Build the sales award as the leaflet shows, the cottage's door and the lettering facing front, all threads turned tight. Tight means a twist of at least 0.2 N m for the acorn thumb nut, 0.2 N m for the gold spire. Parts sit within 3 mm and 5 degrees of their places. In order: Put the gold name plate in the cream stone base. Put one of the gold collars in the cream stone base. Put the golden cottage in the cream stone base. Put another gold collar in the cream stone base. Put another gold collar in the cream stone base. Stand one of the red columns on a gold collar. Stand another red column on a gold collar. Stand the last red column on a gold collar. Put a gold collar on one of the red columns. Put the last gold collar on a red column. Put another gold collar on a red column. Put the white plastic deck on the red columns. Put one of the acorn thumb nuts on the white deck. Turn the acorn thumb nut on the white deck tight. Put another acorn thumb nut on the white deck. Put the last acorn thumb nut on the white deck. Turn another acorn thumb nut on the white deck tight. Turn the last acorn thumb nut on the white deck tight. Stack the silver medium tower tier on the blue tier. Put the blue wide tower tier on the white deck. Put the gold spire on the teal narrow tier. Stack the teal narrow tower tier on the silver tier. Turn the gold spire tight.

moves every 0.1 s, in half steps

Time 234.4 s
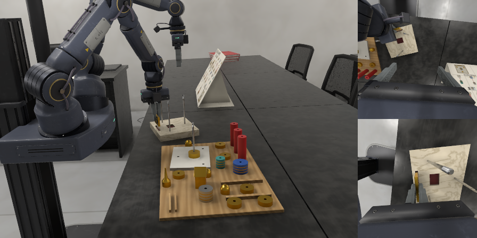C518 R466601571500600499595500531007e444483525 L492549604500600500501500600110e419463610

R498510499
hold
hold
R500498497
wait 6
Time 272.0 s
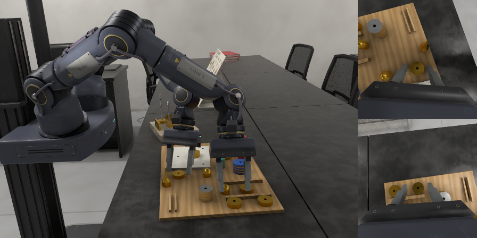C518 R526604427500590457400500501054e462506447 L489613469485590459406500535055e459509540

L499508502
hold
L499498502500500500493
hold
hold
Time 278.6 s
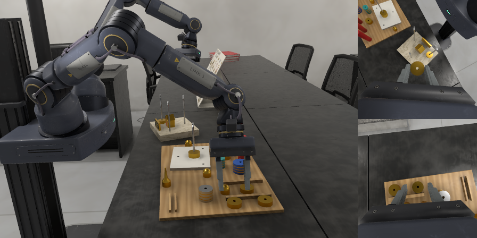C518 R526604428500590456400500501054e462506447 L495564595477590463415499552037e440473610

R499518502
R499536502
R497546500499500502500
R498540499
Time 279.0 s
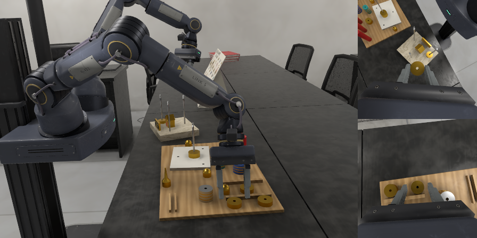C518 R526610428499590456400500501054e464510447 L495564595477590463415499552037e440473610

R497526500
hold
R497498500
R500496500500500500493
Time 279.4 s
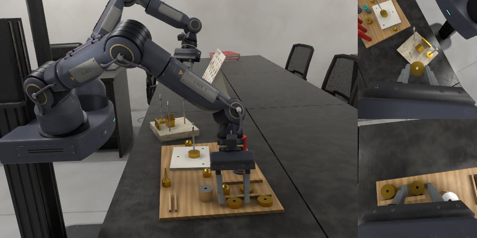C518 R526613428499590456400499501054e465512448 L495564595477590463415499552037e440473610

hold
hold
hold
R497500500501500498493
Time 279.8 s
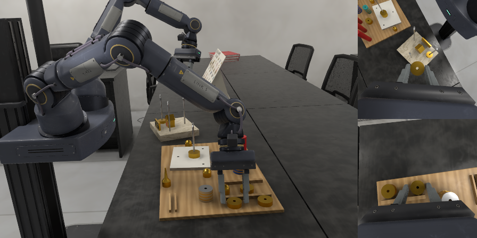C518 R526613428499590456400499501042e465512448 L495564595477590463415499552037e440473610

hold
R497498500498500499493
hold
R499498502500500500493
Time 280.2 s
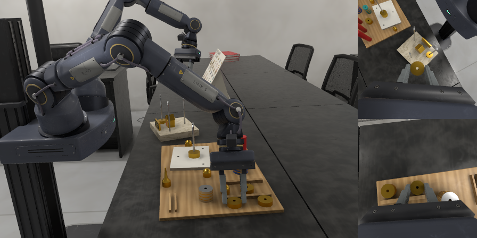C518 R526614428500590456400500501037e465512448 L495564595477590463415499552037e440473610

hold
hold
hold
R497474500
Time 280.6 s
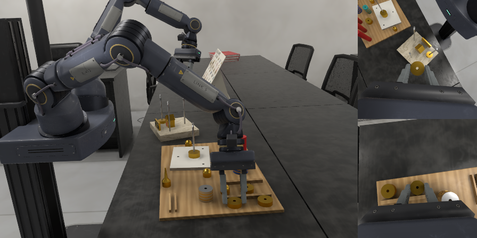C518 R526613428499590456400500501037e465512448 L495564595477590463415499552037e440473610

R495452504500502500500
R484438523500512500500
R469442546500524500500
R457452565500534500500
